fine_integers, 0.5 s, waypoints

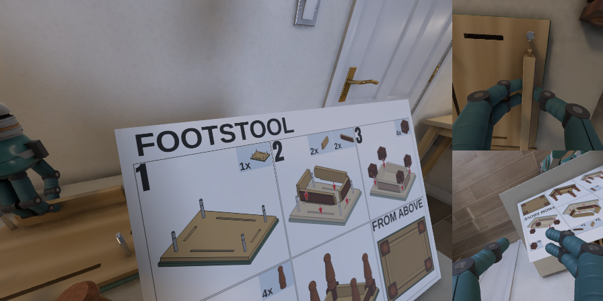R 354 -303 1112, 0 0 -100, 0 100 0, 51, tips 0 -35 145, 12 33 146, -12 33 146. L 424 365 826, 0 -2 -100, 93 38 -1, 8, tips 0 13 145, 12 -13 146, -12 -13 146. Base. Head 0 28. Camera 199 0 1068, 88 0 -47, 0 -100 0
35415,-30270,111213,17,31405,-78,5126,0,-3502,14543,1151,3333,14641,-1151,3334,14641,42408,36522,82565,17480,25976,-339,842,0,1289,14488,1151,-1263,14614,-1152,-1264,14618,0,0,0,7,4891

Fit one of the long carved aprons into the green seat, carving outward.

35414,-30263,111238,17,31405,-79,5116,0,-3501,14549,1152,3371,14646,-1151,3371,14646,42401,36539,82164,17476,25971,-329,1040,0,1488,14480,1152,-1384,14608,-1151,-1390,14621,-5,2,0,14,4885
